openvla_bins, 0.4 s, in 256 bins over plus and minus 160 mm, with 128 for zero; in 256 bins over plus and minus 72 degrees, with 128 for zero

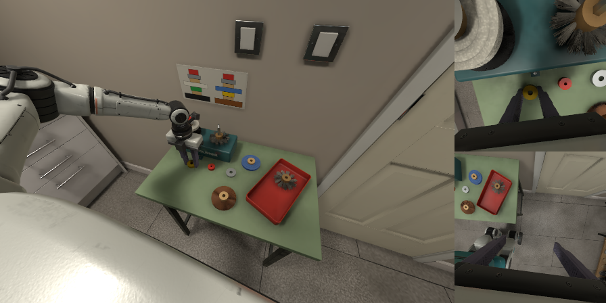R 383 91 150, 0 67 74, 93 28 -25, 128. L -159 50 675, 0 67 74, 95 23 -21, 38. Base. Head 22 48. Camera 545, 0 -67 -74

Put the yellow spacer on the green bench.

128 128 128 128 128 128 255 128 128 128 128 128 128 121 128 128 128 128 128
